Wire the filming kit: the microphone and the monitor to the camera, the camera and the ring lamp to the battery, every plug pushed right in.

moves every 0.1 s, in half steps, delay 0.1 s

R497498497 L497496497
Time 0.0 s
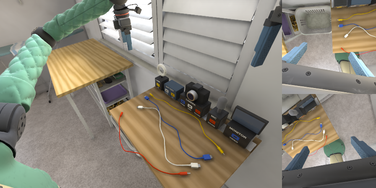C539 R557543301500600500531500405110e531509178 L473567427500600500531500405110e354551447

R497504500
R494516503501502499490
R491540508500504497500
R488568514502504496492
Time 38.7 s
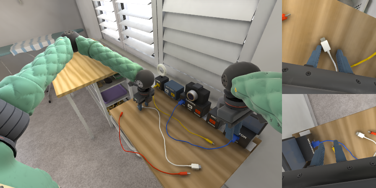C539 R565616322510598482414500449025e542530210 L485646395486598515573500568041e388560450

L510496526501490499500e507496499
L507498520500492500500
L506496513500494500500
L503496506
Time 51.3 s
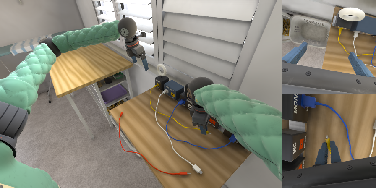C539 R550635342518598489449500414009e542540227 L486599431517598512556500417110e354565449

R447492561500460500500
R444492564500460500500
R443492562500460500500
R444492564501460499500
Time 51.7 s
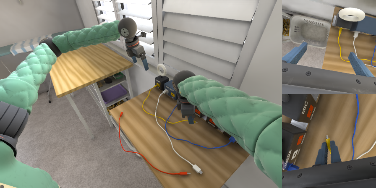C539 R539634355521598494475499403010e540540237 L486599431517598512556500417110e354565449

R446492562501460499500
R446492562501460501500
R444490564501458501500
R444490564500460500500e477514564
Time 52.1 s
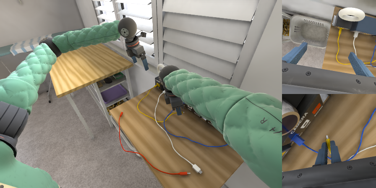C539 R528633369521598501504500400010e537541247 L486599431517598512556500417110e355565449

R450492567501460499500
R457490571501460499500
R468492572500460500500
R480494570500462500500
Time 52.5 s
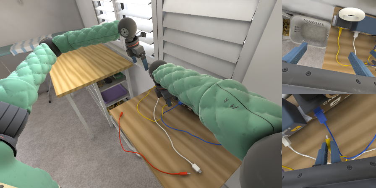C539 R519632383521598507532500405010e532543258 L486599431517598512556500417110e355565449

R491502562501466499500
R500508551501472499500
R508514536503480500500
R515518519501488501500
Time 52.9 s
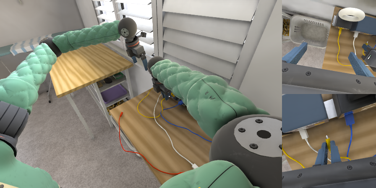C539 R517633396519598511553499415010e529548267 L486599431517598512556500417110e355565449

R514516509500492500500
R507510505
R501502501501498499500
hold
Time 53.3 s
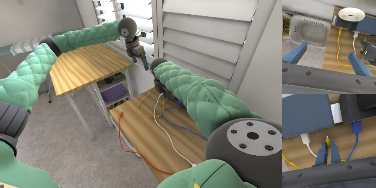C539 R520637398518598512557500418010e528552269 L486599431517598512556500417110e355565449

hold
hold
R501496501
R504496504500498500500
R508496509
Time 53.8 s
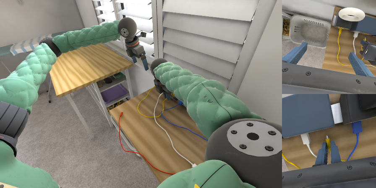C539 R520637399518598513557500418010e528552269 L486599431517598512556500417110e355565449

R511496509
R511496509
R511496506
R510496505
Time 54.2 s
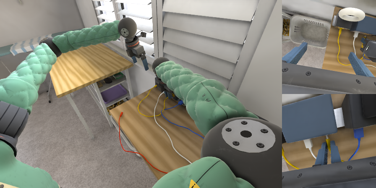C539 R522637401518598512558500419010e528553271 L486599431517598512556500417110e355565449

R510496505
R511496506
R515498508
R517498509
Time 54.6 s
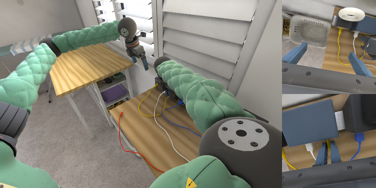C539 R524637402517598512558500418010e527554272 L486599431517598512556500417110e355565449

R512498508
hold
hold
R504498502
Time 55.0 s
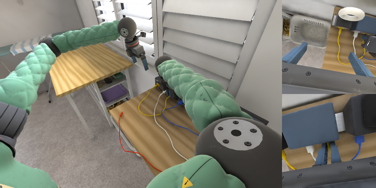C539 R525637403517598511558499418010e527555273 L486599430517598512556500417110e355565449

R497498494
R496498496
hold
R496496496
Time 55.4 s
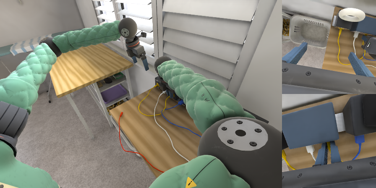C539 R525637403518598513558500419010e527554272 L487600431517598512556500417110e355565449

hold
hold
R499496499
R501496499499500501512
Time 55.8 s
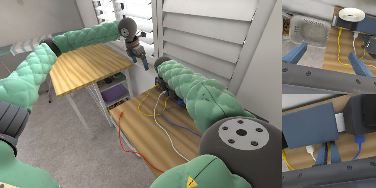C539 R525637403518598513558500419010e527554272 L486599431517598512556500417110e355565449

hold
hold
R499498499
hold
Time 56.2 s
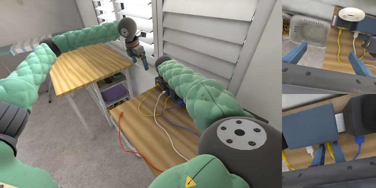C539 R525637403517598512558500419022e527554272 L486599431517598512556500417110e355565449

hold
hold
R496490496
R495482494
R492472485501502499500
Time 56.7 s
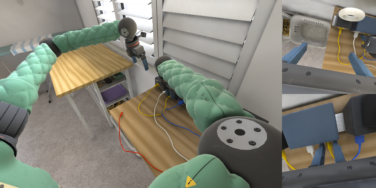C539 R524636403517598512558500419022e527554272 L486599431517598512556500417110e355565449

R493468474501506499500
R497472455503516497500e508476479
R503480435503526497500
R507488421503532494500
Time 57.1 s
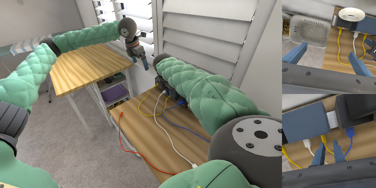C539 R524631396520597512552500414022e529549268 L486599431517598512556500417110e355565449

R511496414503536494500
R513498413500536494500
R512500411500538494503
R510498413500538494500
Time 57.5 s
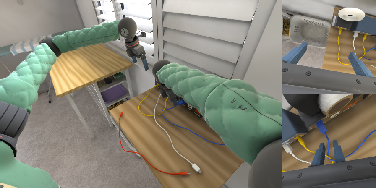C539 R526631379526596508529500404022e533541256 L486599431517598512556500417110e355565449

R512498411502538493500
R512500409500536494500e509478459
R510498410500536494500e507480464
R512498409499538493500
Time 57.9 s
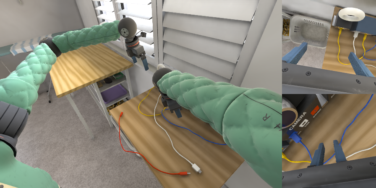C539 R529631361532595501502500400025e536535245 L486599431517598512556500417110e355565449

R510498410499538493500
R510498410497538494500
R510500407497538494503
R509500408497538494500
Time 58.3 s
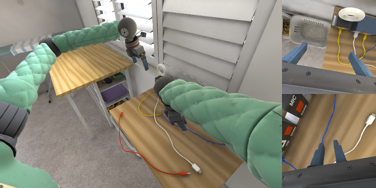C539 R531632343535593491475500403025e538531235 L486599431517598512556500417110e355565449

R510498410497536494500e503488465
R509498408496538493500
R509498411495538494500
R508504417495538494500
